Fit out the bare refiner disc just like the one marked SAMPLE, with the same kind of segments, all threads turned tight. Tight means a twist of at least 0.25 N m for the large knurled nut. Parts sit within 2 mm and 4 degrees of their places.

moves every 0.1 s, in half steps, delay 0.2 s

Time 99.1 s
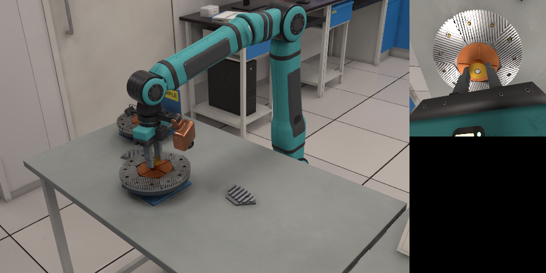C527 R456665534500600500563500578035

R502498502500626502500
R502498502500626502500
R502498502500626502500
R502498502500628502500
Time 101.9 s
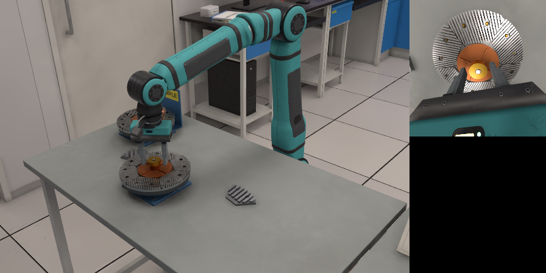C527 R456665534500600500400500509052

R502470500
R504444504
R519418517
R537412532
R558420548
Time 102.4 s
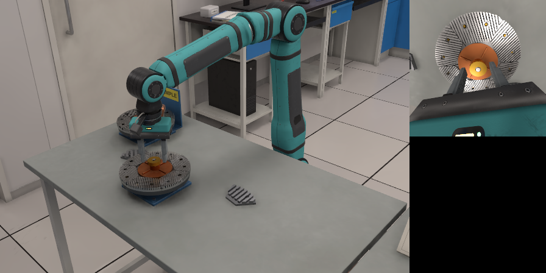C527 R456659534500600500400500509052

R572440559
R570460559
R558474548
R535486529
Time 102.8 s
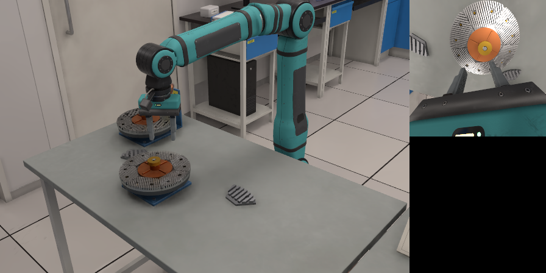C527 R467646543500600500400500509052

hold
hold
hold
hold
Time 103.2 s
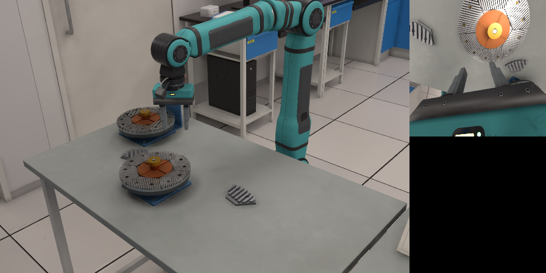C527 R473644548500600500400500509052

hold
hold
hold
hold
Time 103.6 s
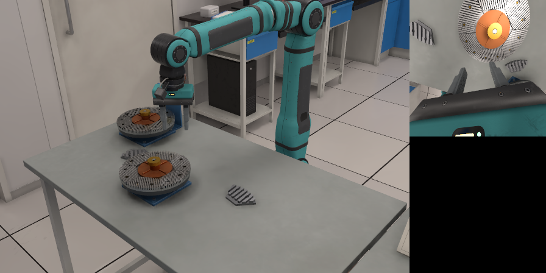C527 R472644548500600500400500509052

hold
hold
hold
hold
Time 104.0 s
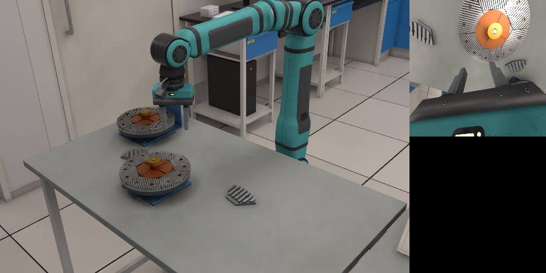C527 R472644548500600500400500509052

done
